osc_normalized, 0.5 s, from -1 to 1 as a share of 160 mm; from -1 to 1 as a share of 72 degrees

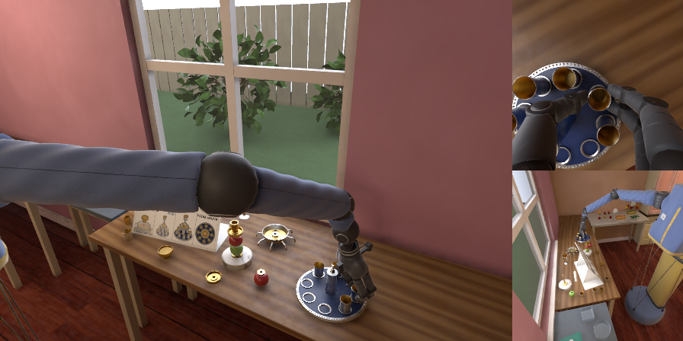R 783 -888 57, 21 -15 -97, -54 -84 1, 28, tips 0 -25 176, 15 26 178, -15 25 178. Base. Camera -63 -1069 898, 75 49 -44, 53 -85 -4

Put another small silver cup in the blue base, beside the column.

[0.000, 0.000, 0.000, 0.000, 0.000, 0.000, 0.55, 0.000, -0.033, 0.005, 0.000, 0.032, 0.004, 0.000, 0.038, 0.006, 0.000, 0.000, 0.000]
